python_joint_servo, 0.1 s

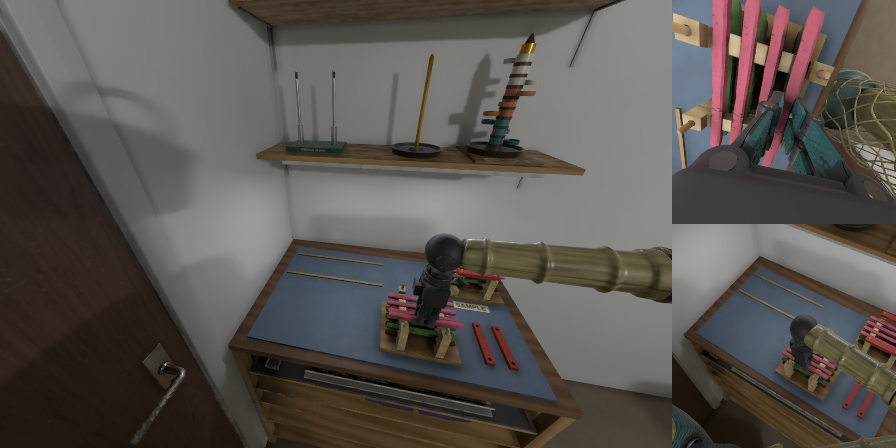R joints 117 70 61 134 -86 -81 -11, 524 -305 144, 0 0 -100, -95 31 0, 13. Torso joints 671. Base. Camera 140 -11 694, 86 -9 -51, -11 -99 0
arm.servo_j([2.045, 1.230, 1.057, 2.337, -1.508, -1.422, -0.193])
arm.gripper.move(0.013)
torso.move(0.671)
base.move(0.000, 0.000, 0.000)

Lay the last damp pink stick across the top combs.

arm.servo_j([2.028, 1.227, 1.039, 2.339, -1.535, -1.398, -0.187])
arm.gripper.move(0.012)
